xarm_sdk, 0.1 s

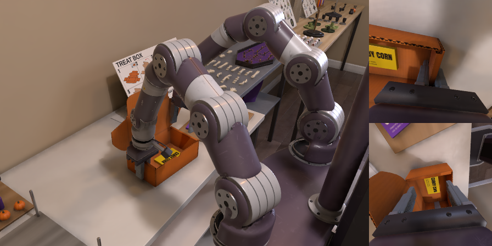R 481 -89 923, 0 16 -99, -100 -1 0, 77. L 476 108 823, 8 0 -100, -2 100 0, 13. Base. Camera -140 624 1526, 55 -64 -53, -74 -67 4
right.set_servo_cartesian([480.9, -89.2, 922.6, -179.9, 9.3, -89.5])
right.set_gripper_position(694)
left.set_servo_cartesian([476.0, 108.2, 823.3, -179.9, 4.4, -178.8])
left.set_gripper_position(122)
base.move(0.0, 0.0, 0.0)

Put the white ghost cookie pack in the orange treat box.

right.set_servo_cartesian([482.9, -162.4, 918.7, -180.2, 7.1, -89.0])
left.set_servo_cartesian([476.2, 107.8, 823.4, -180.0, 4.3, -178.8])
left.set_gripper_position(88)
base.move(0.1, -0.1, 0.0)
